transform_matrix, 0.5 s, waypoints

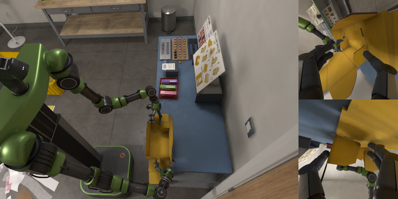R 589 -63 842, -17 86 -47, -89 -34 -30, 94, tips 0 -56 146, 12 55 147, -12 55 147. L 532 200 885, 0 -92 -40, 51 34 -79, 75, tips 0 46 145, 12 -46 146, -12 -46 146. Base. Camera 620 -424 2155, -10 54 -83, 100 4 -9
right matrix: 0.424 -0.890 -0.169 0.589 -0.371 -0.341 0.864 -0.063 -0.826 -0.303 -0.475 0.842; gripper: 0.094; thumb: 0.000 -0.056 0.146; index: 0.012 0.055 0.147; middle: -0.012 0.055 0.147
left matrix: -0.862 0.507 0.003 0.532 0.198 0.344 -0.918 0.200 -0.466 -0.791 -0.397 0.885; gripper: 0.075; thumb: 0.000 0.046 0.145; index: 0.012 -0.046 0.146; middle: -0.012 -0.046 0.146
base: 0.000 0.000 0.000

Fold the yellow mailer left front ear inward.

right matrix: 0.454 -0.877 -0.156 0.587 -0.368 -0.344 0.864 -0.062 -0.811 -0.335 -0.479 0.835; thumb: 0.000 -0.054 0.146; index: 0.012 0.059 0.146; middle: -0.012 0.056 0.147
left matrix: -0.714 0.693 0.098 0.450 0.298 0.427 -0.854 0.242 -0.633 -0.581 -0.511 0.852; gripper: 0.049; thumb: 0.000 0.035 0.145; index: 0.012 -0.036 0.146; middle: -0.012 -0.035 0.147
